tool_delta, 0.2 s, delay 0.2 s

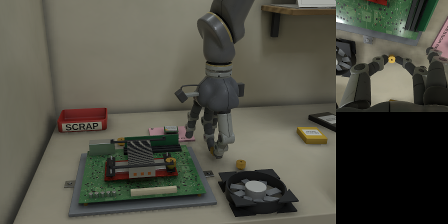R 112 363 767, 0 100 1, -29 -1 96, 16, tips 0 -21 175, 30 97 176, 0 18 177, -30 95 177. Base. Camera 398, 0 34 94, 100 0 0

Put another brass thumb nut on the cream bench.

R500499501499500500485t500513495i500500500m500481493r500500500 B500500500
